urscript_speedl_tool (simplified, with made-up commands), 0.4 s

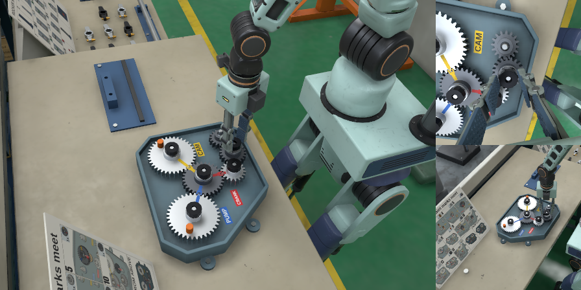R 90 727 653, 0 100 0, 71 -1 70, 35. Base. Camera 828, 5 75 65, 100 -7 0

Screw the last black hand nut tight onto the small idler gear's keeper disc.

speedl(in_tool([0.000, 0.000, 0.000, 0.00, 0.00, 0.00]), a=5)
rq_move(221)
set_base([0.000, 0.000, 0.000])
